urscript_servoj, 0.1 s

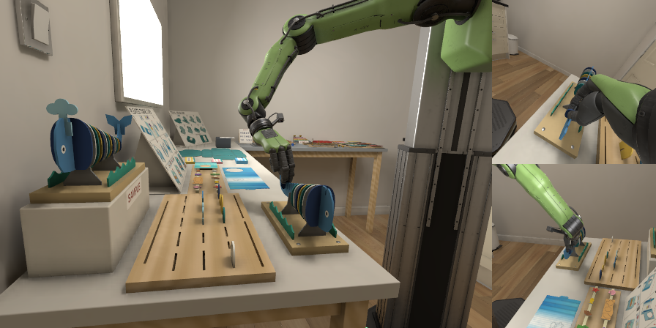R joints -59 78 71 50 62, 224 -505 94, 2 27 -96, 87 47 15, 0, tips 16 41 123, 21 56 125, 4 54 124, -10 40 66. Torso joints 817. Base. Camera 904 -457 250, -96 -22 -18, -23 97 3
servoj([-1.0256, 1.3583, 1.2407, 0.8649, 1.0749])
rq_move(255)
set_thumb([0.016, 0.041, 0.123])
set_index([0.021, 0.056, 0.125])
set_middle([0.004, 0.054, 0.124])
set_ring([-0.010, 0.040, 0.066])
set_torso([0.817])
set_base([0.000, 0.000, 0.0000])

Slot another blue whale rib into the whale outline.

servoj([-1.0263, 1.3582, 1.2418, 0.8635, 1.0744])
rq_move(246)
set_thumb([0.015, 0.038, 0.123])
set_index([0.020, 0.058, 0.125])
set_middle([0.004, 0.057, 0.124])
set_base([0.000, 0.000, 0.0001])
